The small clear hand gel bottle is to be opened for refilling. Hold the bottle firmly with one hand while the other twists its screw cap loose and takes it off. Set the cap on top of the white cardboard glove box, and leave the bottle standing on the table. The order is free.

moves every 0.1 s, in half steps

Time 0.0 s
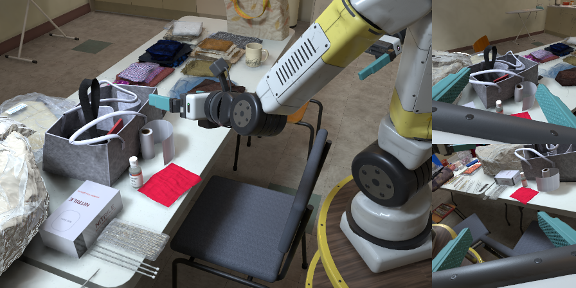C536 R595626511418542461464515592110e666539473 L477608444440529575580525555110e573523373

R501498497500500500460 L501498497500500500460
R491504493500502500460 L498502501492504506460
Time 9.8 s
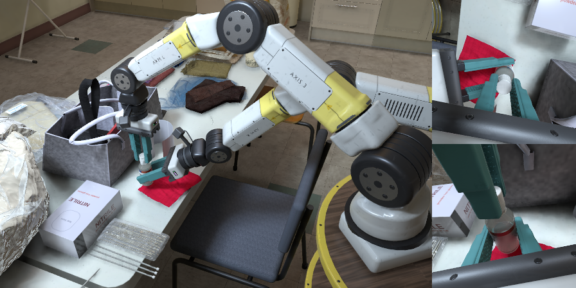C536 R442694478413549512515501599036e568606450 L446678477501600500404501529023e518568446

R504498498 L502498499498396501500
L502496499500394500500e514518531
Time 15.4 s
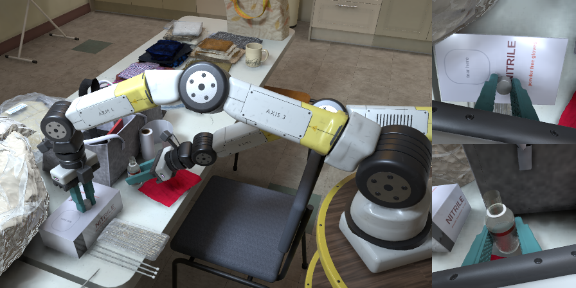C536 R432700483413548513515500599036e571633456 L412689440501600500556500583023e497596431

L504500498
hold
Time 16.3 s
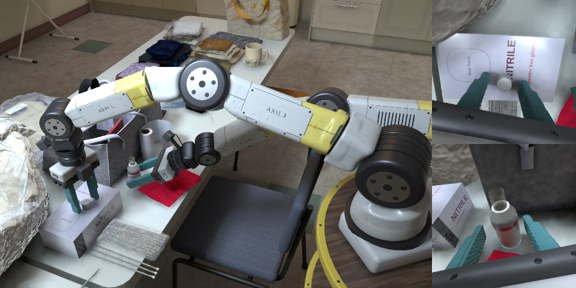C536 R435699481413548512514500599064e569622454 L412686439501600500556500583050e497594431

R568464490 L515434495
R583454490 L525422491
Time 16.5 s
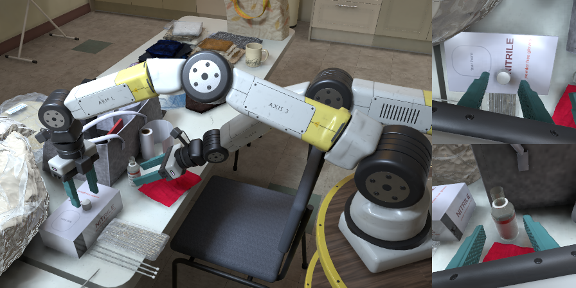C536 R442695481413548513515501599064e568608451 L414679439501600500556499583050e499588432

R588452486 L535422491
R575458487 L539434490
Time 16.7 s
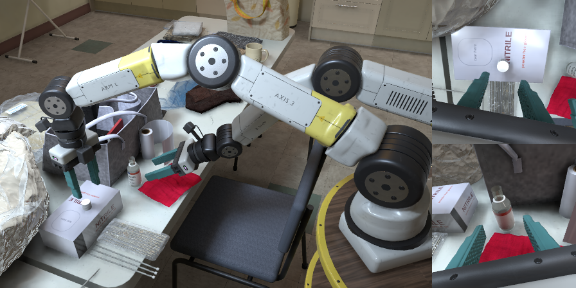C536 R452690480413548513515500599064e570595449 L417670438500600500556499583050e503580432

R557468486 L535452489
R535482489499500498500 L525474491
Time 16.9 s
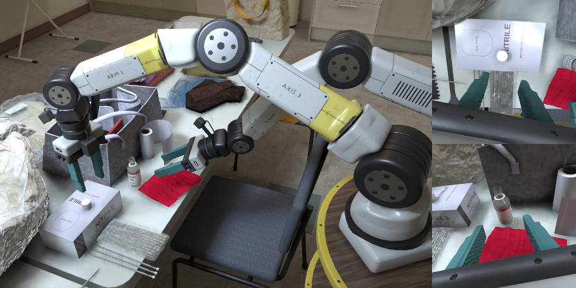C536 R458686479413548513515500599064e572587449 L421665437500600500556500583050e506574433

hold
R503498497
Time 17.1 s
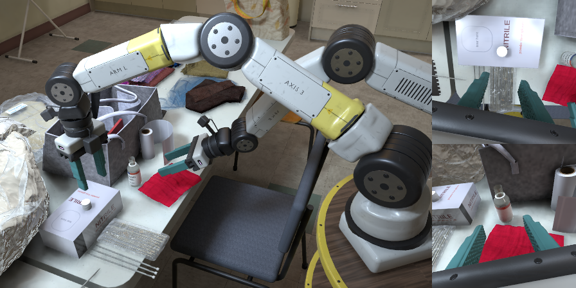C536 R460685479413548513515501599064e573585448 L422664437500600500556500583050e507572433

L502498499
hold
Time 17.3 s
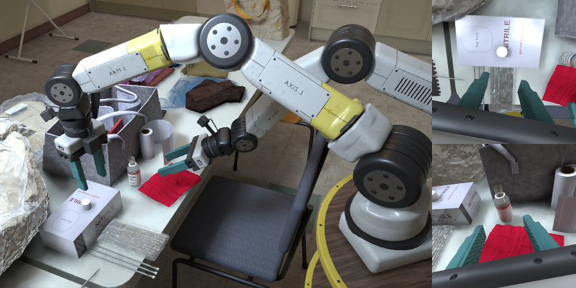C536 R460685479413548513515501599064e573585448 L422664437501600500556500583050e507573433

hold
hold
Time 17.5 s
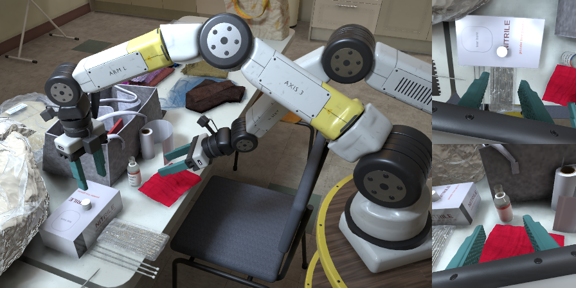C536 R460685478413548513515501599064e573585448 L422664437501600500556500583050e507573433

hold
hold
